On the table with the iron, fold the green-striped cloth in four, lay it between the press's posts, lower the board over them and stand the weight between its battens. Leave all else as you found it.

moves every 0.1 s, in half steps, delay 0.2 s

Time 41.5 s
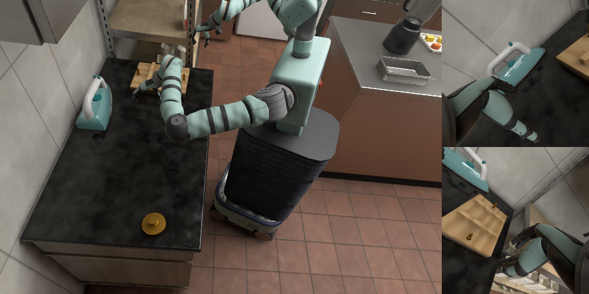C552 R499681544498600501405498530042t513512604i517566605m504566605e575629590 L450704463498600502599502516080t513509604i518412605m503411605e491665392

R523484502499504498500 L525498377499484498500
R521484503502504499500 L525498377499486498500
R518486503500504500500 L525498377498486497500
R516488502499504498500 L525498377498484497500
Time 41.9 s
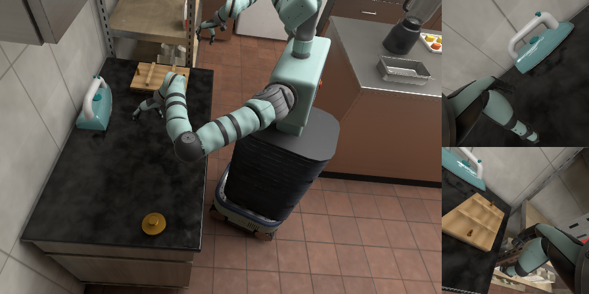C552 R505677545499600500406499534042t513512604i517566605m504566605e579626591 L455704436498600502596501527080t513510603i518412605m503411605e501657369

R513490501499504498500 L526496378497484499500
R511490502 L528496380497484499500
R511490502500502500500 L526496378499484498500
R511492502 L526496378499486498500
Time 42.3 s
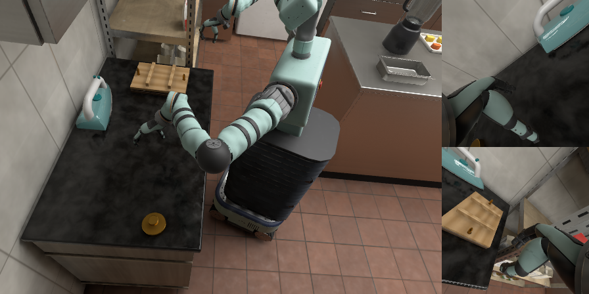C552 R508675545500600500407500537042t513512604i517566605m504566605e582625591 L461704408499600501593501538080t513510603i518412605m503411605e518640353

R508494502 L525494379499486498500
R507494500500502500500 L526494381500484500500
R506494501 L526496381500484500500e542448513
R506494501 L526496378499486498500
